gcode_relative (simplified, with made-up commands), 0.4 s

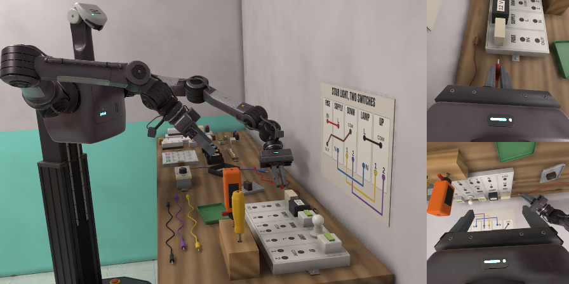R 609 -185 250, 59 31 -74, -47 88 0, 110. L 755 70 60, 33 -61 -72, -88 -48 0, 10. Base. Camera 1088 -1279 546, -38 89 -23, 92 38 -5

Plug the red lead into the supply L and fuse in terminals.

T2 G91 G1 X-6.6 Y11.0 Z55.8 A0.0 B0.0 C0.0 S0.2
